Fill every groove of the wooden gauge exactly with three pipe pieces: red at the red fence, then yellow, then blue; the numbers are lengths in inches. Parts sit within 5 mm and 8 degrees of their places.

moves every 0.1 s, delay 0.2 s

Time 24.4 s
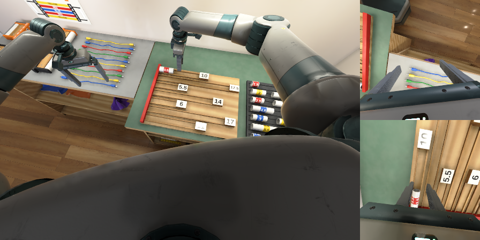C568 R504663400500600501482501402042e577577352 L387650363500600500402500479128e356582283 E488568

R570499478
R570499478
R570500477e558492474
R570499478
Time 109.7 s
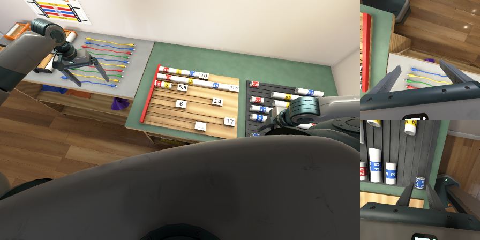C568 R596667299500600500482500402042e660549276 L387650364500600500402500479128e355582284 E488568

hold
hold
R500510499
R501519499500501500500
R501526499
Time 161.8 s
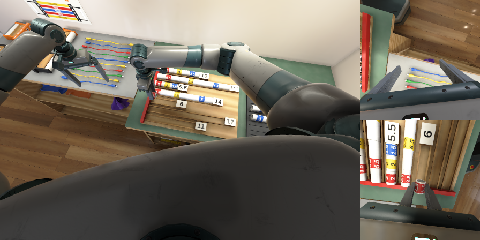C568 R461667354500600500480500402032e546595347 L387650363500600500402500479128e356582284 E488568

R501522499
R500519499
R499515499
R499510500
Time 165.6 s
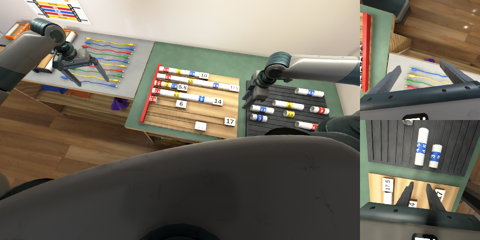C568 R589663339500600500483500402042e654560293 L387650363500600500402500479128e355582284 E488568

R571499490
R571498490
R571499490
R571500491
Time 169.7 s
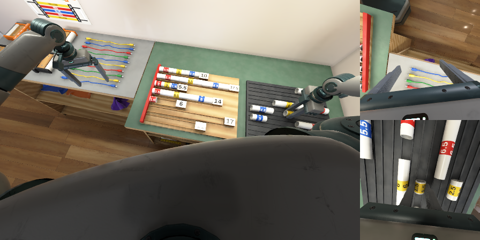C568 R649677331500600500482500402032e661547275 L387650364500600500402500479128e355582284 E488568

R467458502
R449467505
R437479507500501500500
R430490508
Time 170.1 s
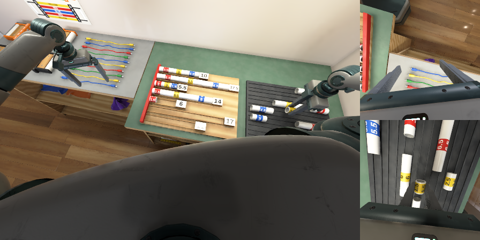C568 R641665333500600500482500402032e661543271 L387650364500600500402500479128e355582285 E488568

R428496508
R428498507
R428499507
R427499507
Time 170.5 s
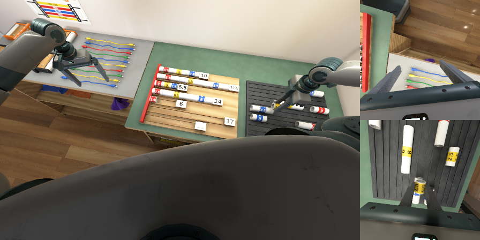C568 R618663335500600500481500402032e660549278 L387650364500600500402500479128e355582284 E488568

R427499508
R427499508e477534549
R427499508
R428499507
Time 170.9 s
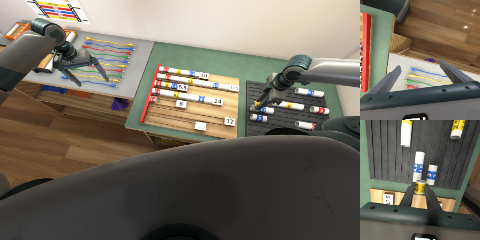C568 R594663338500600500481500402032e655560291 L387650364500600500402500479128e355582284 E488568

R428499507
R428499507
R428498508
R427499507
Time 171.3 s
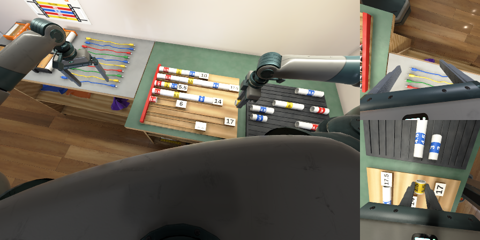C568 R570663341500600500481500402032e644571308 L387650363500600500402500479128e355582284 E488568

R427499507
R427499507e442527548
R428499507e439523545
R428499507
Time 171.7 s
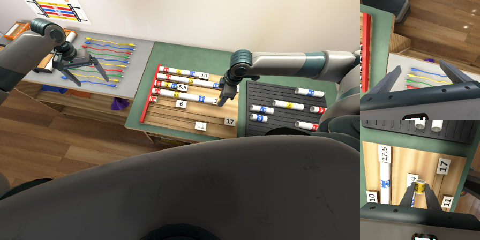C568 R546663343500600500481500402032e627581324 L387650363500600500402500479128e355582284 E488568

R428499507
R428499507
R428499507
R428499507
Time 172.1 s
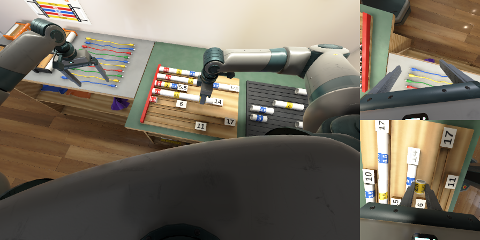C568 R522663346500600500481500402032e606589337 L387650363500600500402500479128e356582284 E488568

R428499507
R428499508
R429500508
R430502508e430504512
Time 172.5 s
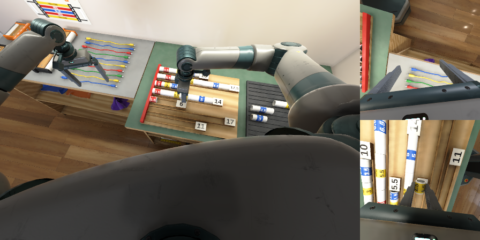C568 R499663349501600499481499402032e583593345 L387650363500600500402500479128e356582284 E488568

R433506507e433504507
R445508505e444503503
R459509504
R477506502
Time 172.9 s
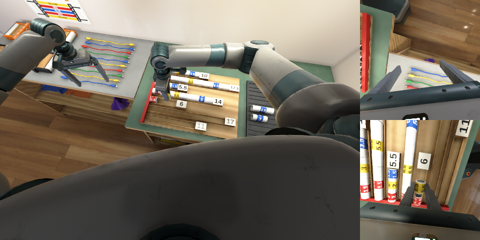C568 R476665351501600499481499402032e561595348 L387650363500600500402500479128e356582284 E488568

hold
hold
hold
hold
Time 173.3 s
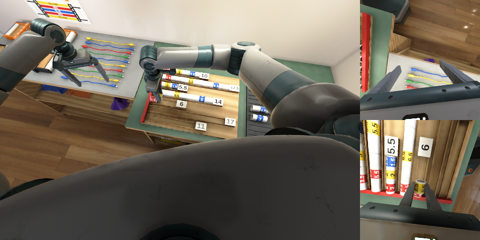C568 R470667352500600500481500402032e555595347 L387650363500600500402500479128e356582284 E488568

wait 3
R503500500
hold
hold
R502499499
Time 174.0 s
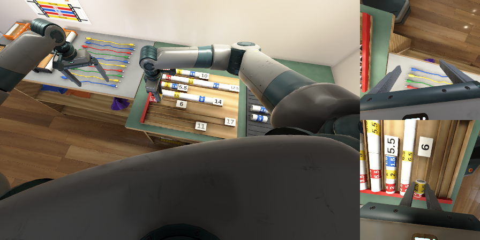C568 R470667352500600500481500402032e555595347 L387650363500600500402500479128e356582284 E488568

hold
hold
R501506499
R502514499
R501521499
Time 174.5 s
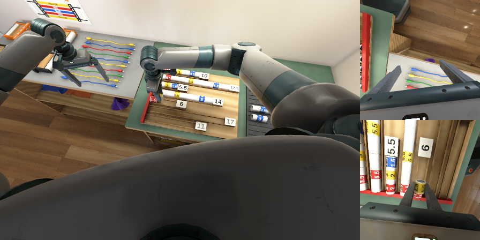C568 R471667352500600500481500402032e555596347 L387650363500600500402500479128e356582284 E488568

R501522499
R499520499
R498515499
R499510500
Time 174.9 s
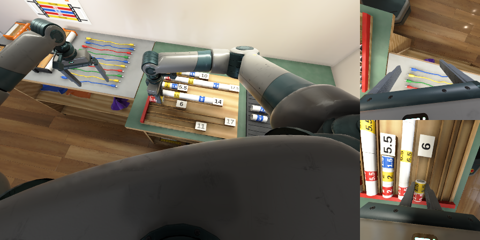C568 R471675352500600500481500402032e555599345 L387650363500600500402500479128e356582284 E488568

R500506500500500500510
hold
hold
hold
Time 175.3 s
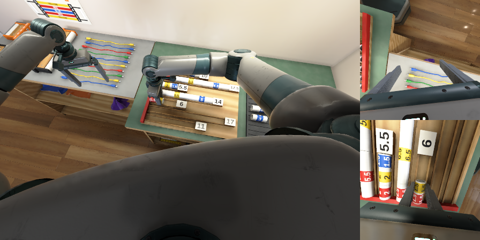C568 R470678352500600500481500402042e554600344 L387650363500600500402500479128e356582284 E488568

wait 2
R501488499
R503476499
R515463497
R531459493
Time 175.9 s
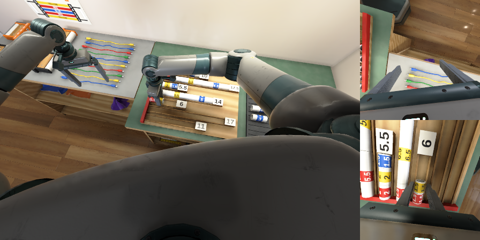C568 R470675352500600500481500402042e554599345 L387650363500600500402500479128e356582284 E488568

R548467490500499500500
R561479487e558488501
R568491486
R570496485
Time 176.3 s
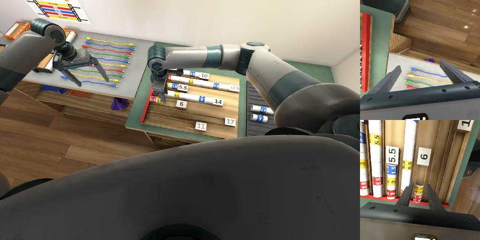C568 R483664350500600500481500402042e568595347 L387650363500600500402500479128e356582284 E488568

R570499485
R570499484
R570499484
R570499485
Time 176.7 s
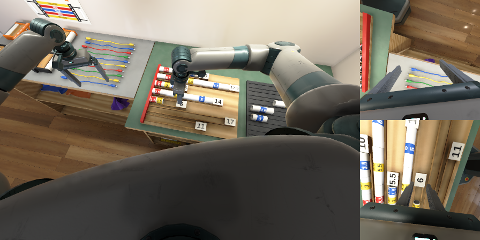C568 R505663345500600500482500402042e590592343 L387650363500600500402500479128e356582284 E488568

R570500485
R570500485
R570499485e563477465
R569499485
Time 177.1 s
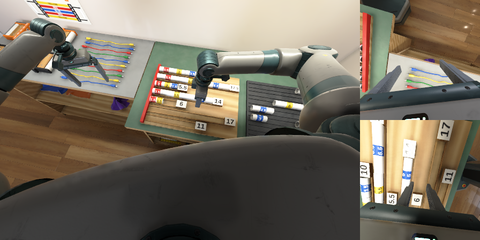C568 R528663341500600500482500402042e612588333 L387650363500600500402500479128e355582284 E488568

R569499485
R569500485
R569499485
R569499485
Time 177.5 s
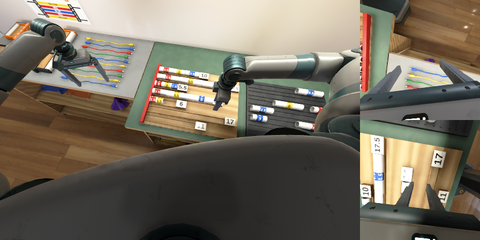C568 R551663336500600500482500402042e633580319 L387650363500600500402500479128e355582284 E488568

R569499485
R569499485500499500500
R569500485
R569500485
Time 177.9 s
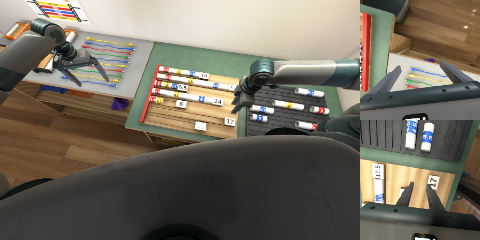C568 R574663332500600500482500402042e648568302 L387650363500600500402500479128e355582284 E488568

R568503485
R564506486
R553509489
R539510491
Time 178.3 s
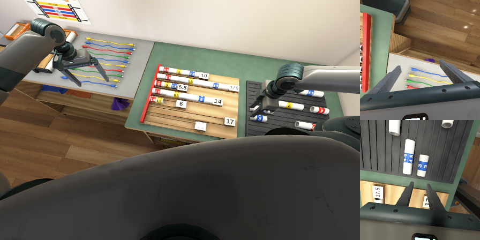C568 R596664327500600500483500402042e658555285 L387650364500600500402500479128e355582284 E488568

R522507495
hold
hold
hold
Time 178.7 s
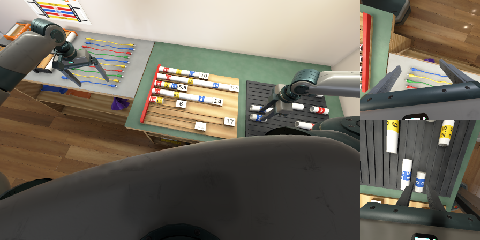C568 R606667325500600500483500402042e659551280 L387650364500600500402500479128e355582284 E488568

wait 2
R499499498
R498499498
hold
R498499499
hold
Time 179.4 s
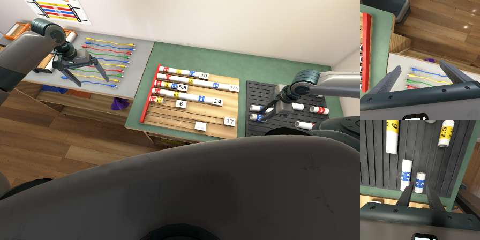C568 R606667325500600500483500402042e659551280 L387650364500600500402500479128e355582284 E488568

hold
hold
R500508500500501500500
R500517500500502500500
R500524499
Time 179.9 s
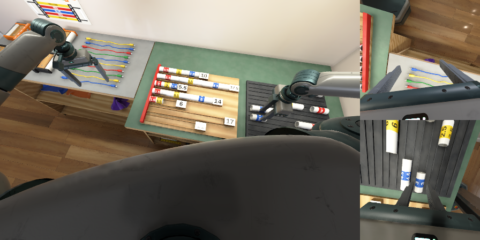C568 R606667325500600500482500402042e659552280 L387650364500600500402500479128e355582284 E488568

R500525499
R500521499
R500515499
R500508499
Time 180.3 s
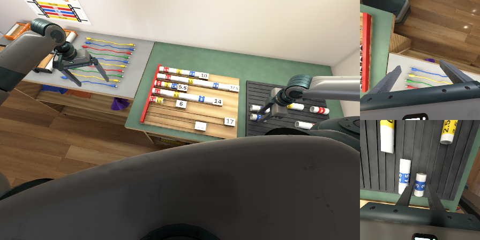C568 R606676325500600499481499402042e658556283 L387650364500600500402500479128e355582284 E488568

hold
hold
R500499499501500500480
hold
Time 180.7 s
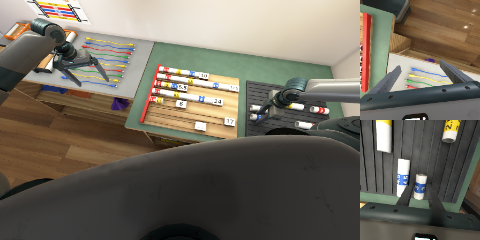C568 R606678325500600500481500402042e658557284 L387650364500600500402500479128e355582284 E488568

hold
hold
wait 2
R499488499
R497476499
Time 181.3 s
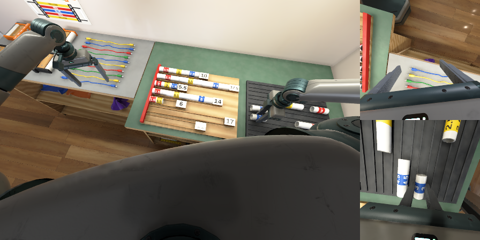C568 R606678325500600500481500402032e658557284 L387650364500600500402500479128e355582284 E488568

R486463502
R472459504
R455466508499500500500
R443478510
